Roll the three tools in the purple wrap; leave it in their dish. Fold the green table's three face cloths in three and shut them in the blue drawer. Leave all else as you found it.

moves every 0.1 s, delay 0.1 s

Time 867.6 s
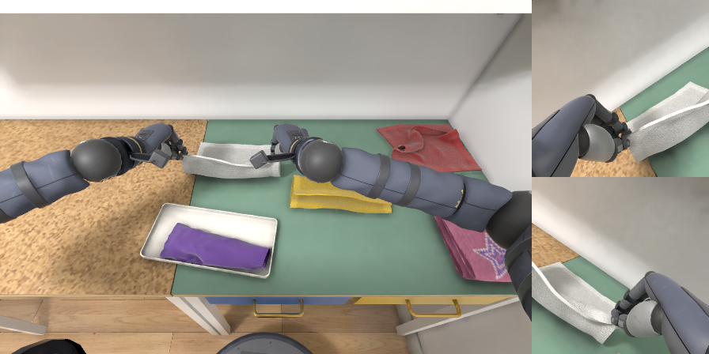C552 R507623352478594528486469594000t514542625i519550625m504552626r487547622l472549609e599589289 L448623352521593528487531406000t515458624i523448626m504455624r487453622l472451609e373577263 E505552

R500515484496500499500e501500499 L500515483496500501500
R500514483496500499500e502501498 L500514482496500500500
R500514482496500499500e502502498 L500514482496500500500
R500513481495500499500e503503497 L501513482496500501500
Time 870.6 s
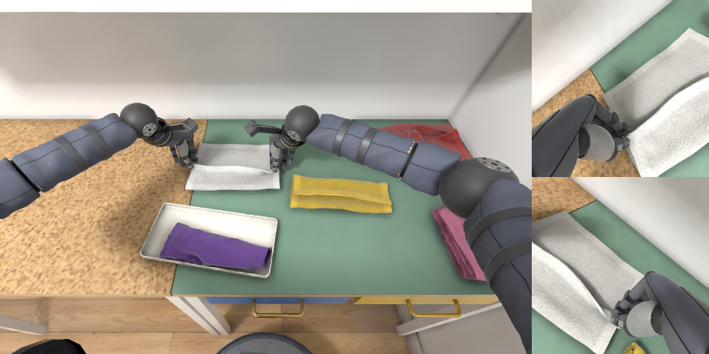C553 R508644363489597477485522597000t514542625i519550625m504552626r487547622l472549609e578583300 L448645366511597477487478403000t515457624i524447626m504455624r487453622l472451609e393585289 E505552

R500502502499501500500
hold
hold
hold
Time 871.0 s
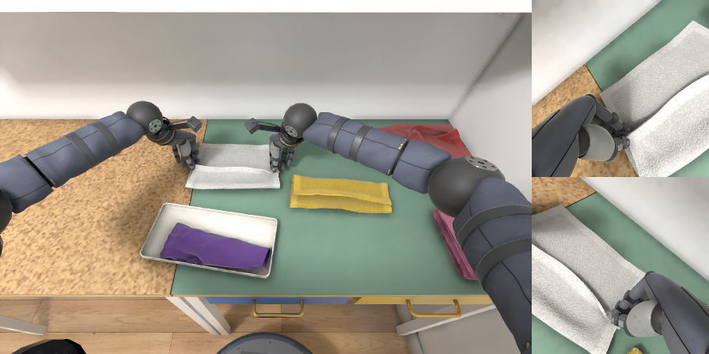C552 R507646365489596475486524596000t514542625i519550625m504552626r487547622l472549609e577583301 L448646367510596475487476404000t515457624i524447626m504455624r487453622l472451609e394585290 E505552

Rt503522491
Rt502517493i501490496m500496497r500503500l499503500 Lt502486494i497511496m500499500r500497500l500497500
Rt501502497i502502499m500505499r500507500l499510501 Lt501500498i498498500m500493500r500492500l499489501
Rt501487500i502513501m500512500r500517500l499517501 Lt500513500i498489499m499482501r499483501l499483501
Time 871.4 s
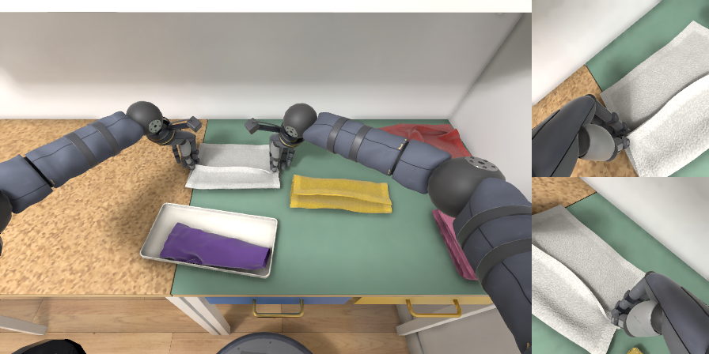C552 R507646364489596475486524596000t515543624i520551626m504552626r487549622l472551609e577583301 L448646366510596475487476404000t515458624i523447627m504454624r487451621l472449609e394585289 E505552

Rt500483501i501515500m500512500r500514500l501516500 Lt501516501i499486499m499481502r500486500l500483500
Rt500485501i500513500m500511500r501508499l501510499 Lt501516501i499486498m500486501l501490499
Rt500493500r500506500l501505499 Lt500507500i499494499r501494500l501495499
Rt500498500m500502500 Li500499500
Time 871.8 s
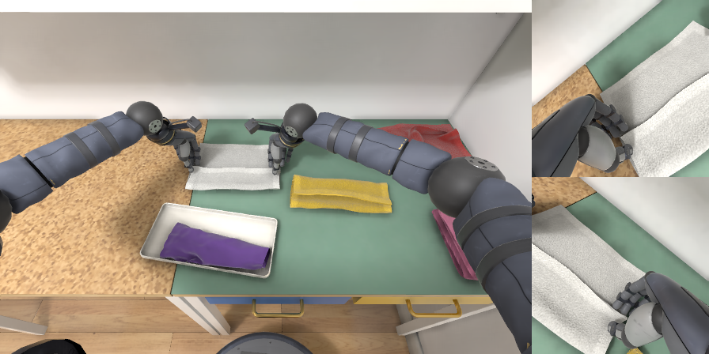C552 R507646364489596475486524596024t515527625i521566625m504566625r488564621l472568610e577583301 L448646366510596475487476404026t515474624i521432625m504434625r487436622l472431609e394585289 E505552

Lt500499500r500497500
hold
hold
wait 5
R500500507 L500499508
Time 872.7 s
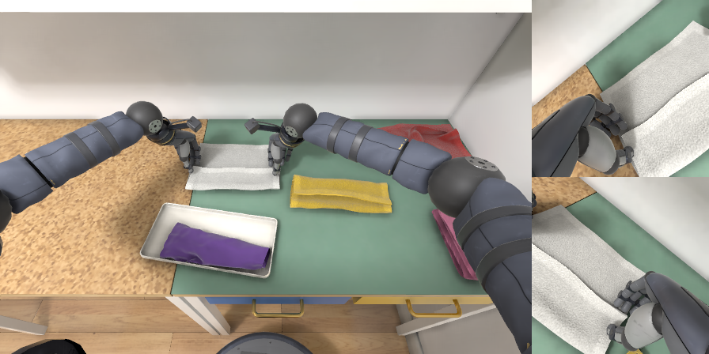C552 R507646364489596475486524596027t515526625i521567625m504567625r487568622l473570609e577583301 L448646366510596475487476404026t515474624i521432625m504433625r487432622l472430609e394585289 E505552

R500498515 L500498515
R500495517501500499500 L500495517501500500500
R499493515503500499500 L500493514503500500500
R499489512505500499500 L501488511505499501500
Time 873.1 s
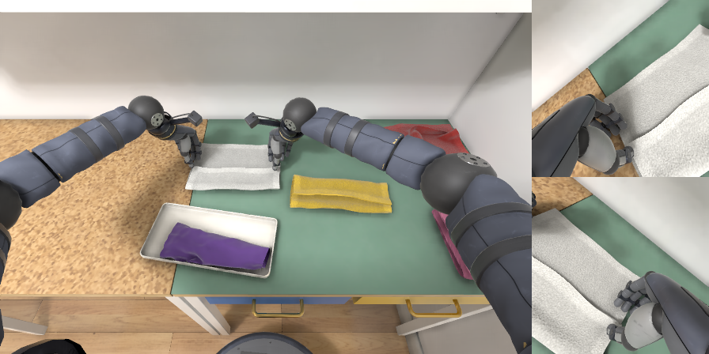C553 R507644370490596476486523596027t515526625i521567625m504567625r487568622l473570609e573581302 L448645372510596476487477404026t515474624i521432625m504433625r487432622l472430609e397585292 E505552

R499486511506501499500 L500486510506499502500
R500490512507501498500 L501489511507499502500
R500496513507501498500 L503495512507499502500
R500500514507501498500 L504500512507499502500
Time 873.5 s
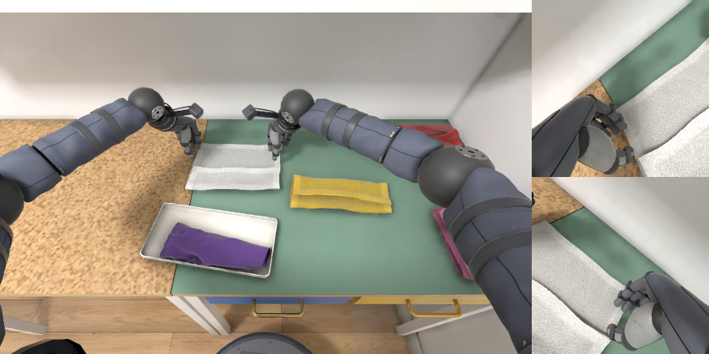C552 R507640376492599485487514598027t515526625i521567625m504567625r487568622l473570609e571579303 L448640378508599485489486402026t515474624i521432625m504433625r487432622l472430609e398584294 E505552

R501502514507501497500 L504503513507499502500
R501504514507501497500 L505505513507499502500e507501505
R502507514507501498500 L507507513507499502500
R503511515508501498500 L507509515508499503500
